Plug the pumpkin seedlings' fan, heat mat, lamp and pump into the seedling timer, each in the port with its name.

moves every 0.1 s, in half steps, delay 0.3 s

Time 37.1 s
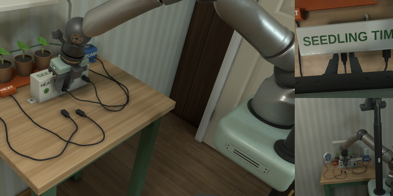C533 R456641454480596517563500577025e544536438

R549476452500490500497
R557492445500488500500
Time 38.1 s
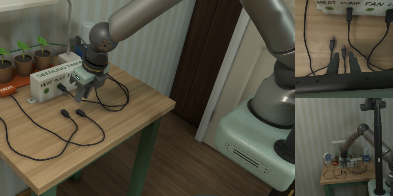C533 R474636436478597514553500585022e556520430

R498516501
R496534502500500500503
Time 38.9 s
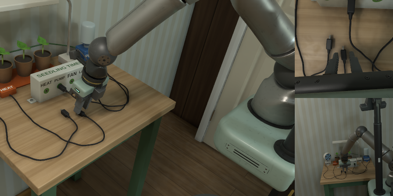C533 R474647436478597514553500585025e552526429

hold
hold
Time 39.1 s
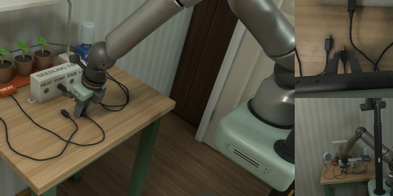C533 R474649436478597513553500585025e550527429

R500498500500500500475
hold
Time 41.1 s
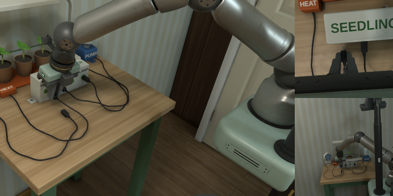C533 R452641442480597516563500578013e542540432

R495500502
R490500507
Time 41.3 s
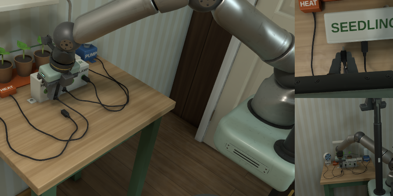C533 R452641442480597516563500578013e542540432

R489500509
R487498510
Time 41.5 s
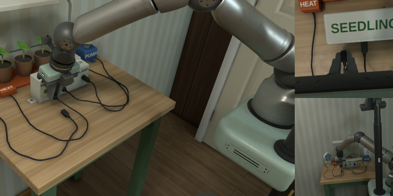C533 R451641442480597516563500578013e542540432

R487498510
R484500514501500502500
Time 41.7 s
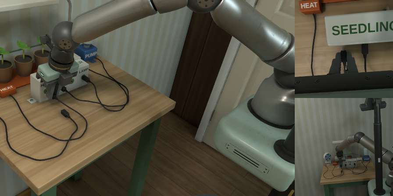C533 R450641443480597516563500578013e541541433

R480500515
R478500519
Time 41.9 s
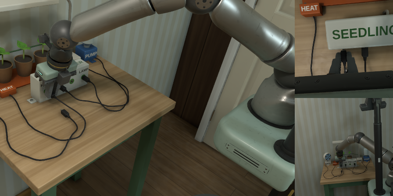C533 R449641444481597516563500578013e540542433

R477500517
R485500511
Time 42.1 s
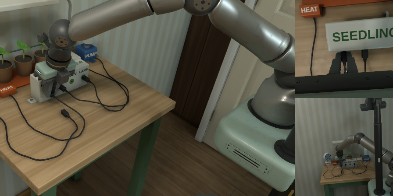C533 R449641444481597516563500578013e540543434

R493500505
R502500499
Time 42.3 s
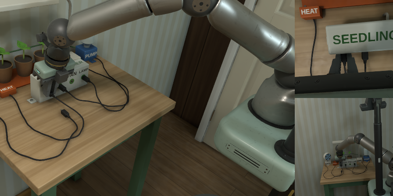C533 R448641445482597516563499578013e539544435

R503500497
hold
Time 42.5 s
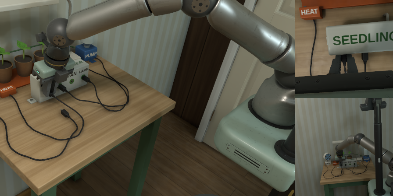C533 R448641445482597516563499578013e539545435

R502500499
hold
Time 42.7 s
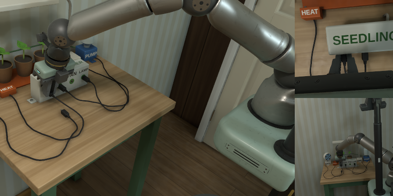C533 R448641445480597516563500578013e540543434

R502500499500500500512
hold
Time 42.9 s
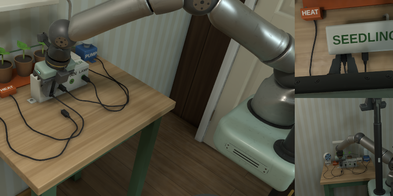C533 R448641445480597516563500578013e540543434

hold
hold
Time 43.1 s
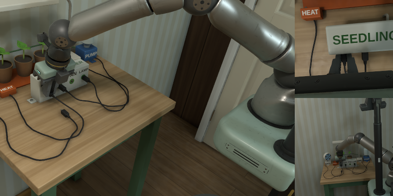C533 R448641445480597516563500578015e540543434

R502498499
R505484496
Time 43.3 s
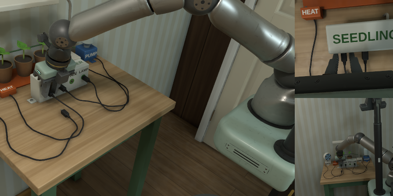C533 R448641445480597516563500578025e540543434

R510470489500502500500
R526470469500504500500
R540478447500506500500
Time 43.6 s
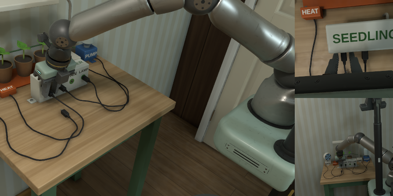C533 R448641445480597516563500578025e540543434

R543490439500506500500
R538502448499506498500
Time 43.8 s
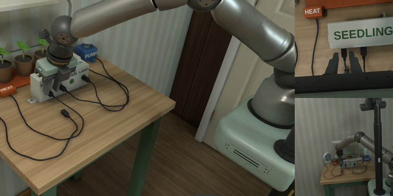C533 R450637443480596517564500577025e542540433

R528506464499506498500
R517504475
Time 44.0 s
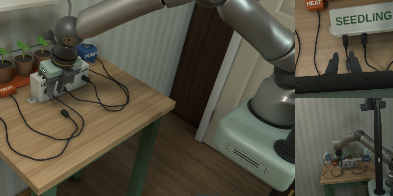C533 R455635436480596517565500576025e545535429

hold
hold
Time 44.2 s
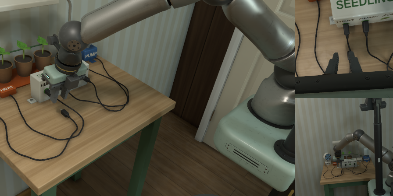C533 R459636431481597517567500574025e547533425

R500500500
hold
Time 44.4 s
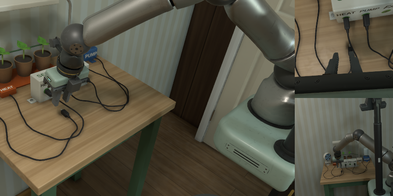C533 R460636429481597517568500574025e548532424

hold
hold
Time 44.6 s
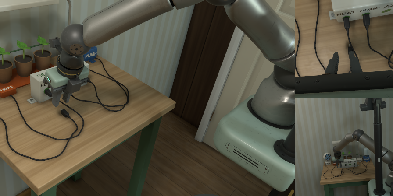C533 R460636429481597517568500574025e548532423

R499514503
R497528503
R501538506
R506538508501502502500
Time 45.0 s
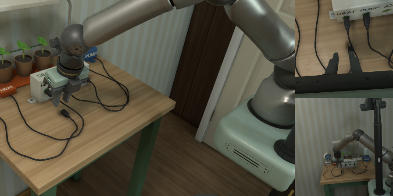C533 R460636429481597517568500574025e548532423

R514534516
R520528520
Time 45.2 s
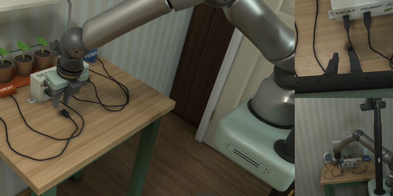C533 R460639429481597517568500574025e547534423

R514524516
R504522505
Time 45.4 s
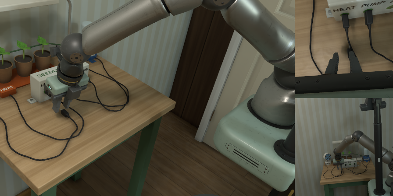C533 R461643430481597518568500573025e546535423

R500514500
hold
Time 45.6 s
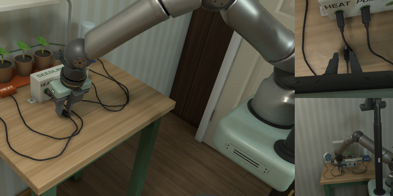C533 R463647432481597518568500573025e546535424

hold
hold
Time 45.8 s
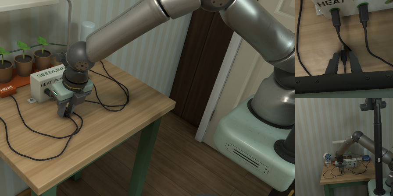C533 R463649433481597518568500573025e545536424

R500500500499500498475
hold
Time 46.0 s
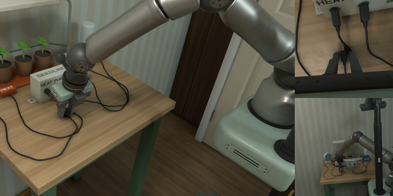C533 R463649433481596518568500573025e545536424

R500502500500500500500
hold
R500494500
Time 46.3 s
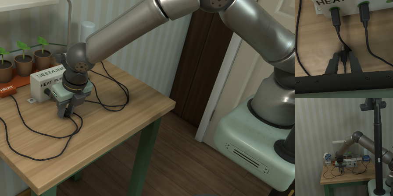C533 R463649433481597518568500573020e545537424

R499480503
R497456508
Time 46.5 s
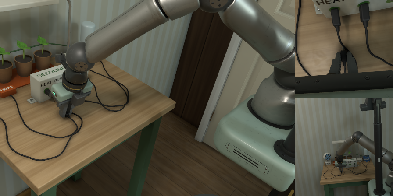C533 R463649433481597518568500573013e545537424

R498434516500498500500
R511438539500494500500
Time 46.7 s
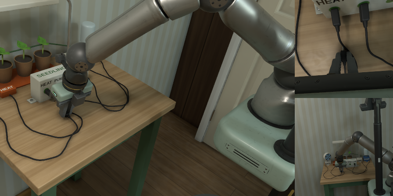C533 R463649433481597518568500573013e545536424

R524464570500494500500
R532488588500494500500
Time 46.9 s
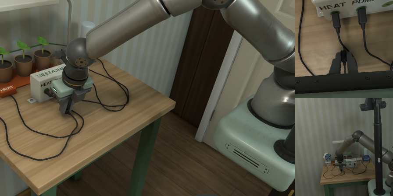C533 R463645434481597518568500573013e547534425

R535500590500494500500
R522510575500496500500
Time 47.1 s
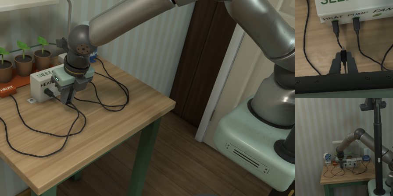C533 R464637437481597517567500575013e549529428

R502526554
R488530533
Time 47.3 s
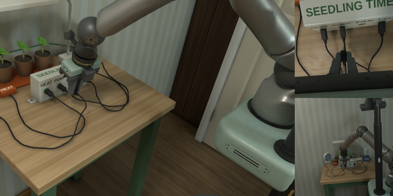C533 R467636447480597517565500576013e551525433

R483518521
R487506510
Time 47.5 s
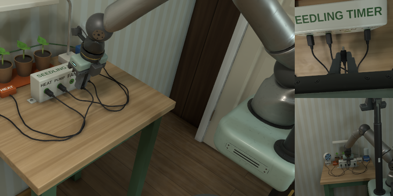C533 R470637456480597516564500577013e552523438

R495504504
hold
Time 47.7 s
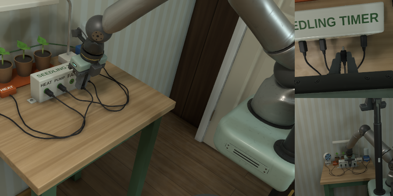C533 R469640460480597516564500577013e550526441

hold
R495500504
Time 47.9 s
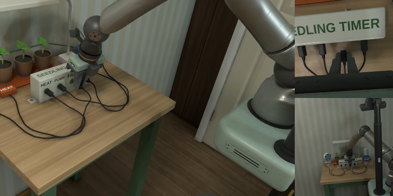C533 R468641461480597516564500577013e549527442

R488500507500498500500
R487500510
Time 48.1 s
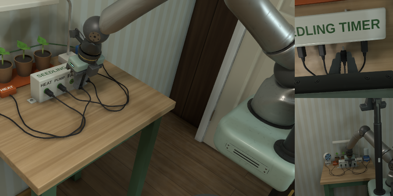C533 R467641461480597516564500577013e549528442

R489498509
R489500509
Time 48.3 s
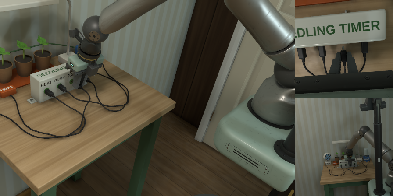C533 R467641462480597516563500577013e549528442

R486500513
R482500514
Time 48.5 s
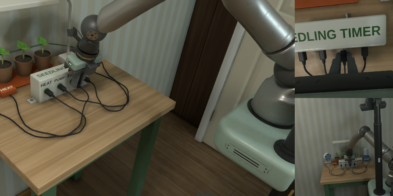C533 R465641463480597516563500578013e548529443

R480500515
R484500514
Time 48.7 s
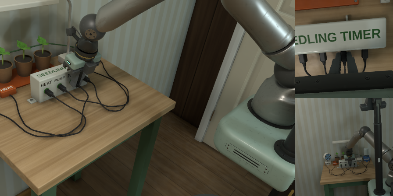C533 R464641464480597516563500578013e547530443

hold
R493500505
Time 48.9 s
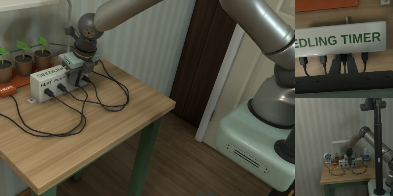C533 R464641464481597516563500578013e547531444

R501500497
R503500497
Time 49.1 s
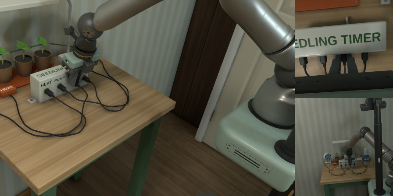C533 R464641464482597515563500578013e546531445

hold
hold
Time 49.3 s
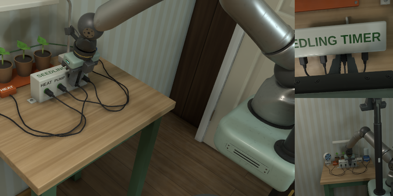C533 R464641464481597516563500578013e547531444

R502500499500500500512
hold
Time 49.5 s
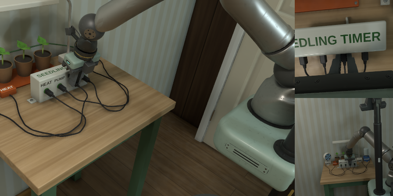C533 R464641464480597516563500578013e547530444

hold
hold
R502492499
